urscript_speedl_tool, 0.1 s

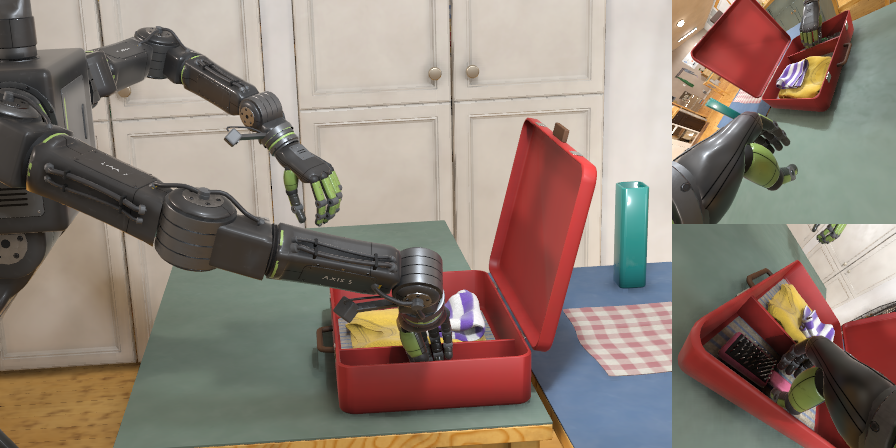R 98 643 1417, 19 98 5, -8 -4 100, 30, tips 15 24 124, 21 69 126, 4 69 125, -12 70 121, -28 72 109. L -72 527 1889, 8 100 0, -77 6 63, 30, tips 15 -24 124, 21 -69 125, 4 -70 125, -12 -70 122, -28 -72 109. Base. Camera 672, -1 28 96, 100 5 0

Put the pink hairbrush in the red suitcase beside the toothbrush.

speedl(in_tool([-0.010, 0.002, -0.049, 0.00, 0.00, 0.00]), a=5) # right
rq_move(172) # right
set_thumb([0.000, 0.000, 0.000]) # right
set_index([0.000, 0.000, 0.000]) # right
set_middle([0.000, 0.000, 0.000]) # right
set_ring([0.000, 0.000, 0.000]) # right
set_little([0.000, 0.000, 0.000]) # right
speedl(in_tool([0.000, 0.000, 0.000, 0.00, 0.00, 0.00]), a=5) # left
rq_move(174) # left
set_thumb([0.000, 0.000, 0.000]) # left
set_index([0.000, 0.000, 0.000]) # left
set_middle([0.000, 0.000, 0.000]) # left
set_ring([0.000, 0.000, 0.000]) # left
set_little([0.000, 0.000, 0.000]) # left
set_base([0.000, 0.000, 0.00])
